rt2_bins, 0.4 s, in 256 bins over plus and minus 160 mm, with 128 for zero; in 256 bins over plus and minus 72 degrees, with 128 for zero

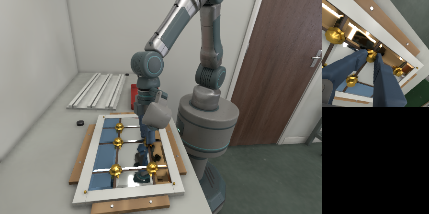R 382 364 35, -7 19 -98, -35 92 20, 22. Base. Camera 440 808 405, -17 -86 -48, -99 15 8

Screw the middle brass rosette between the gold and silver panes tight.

0 134 128 128 128 129 49 254 128 128 128
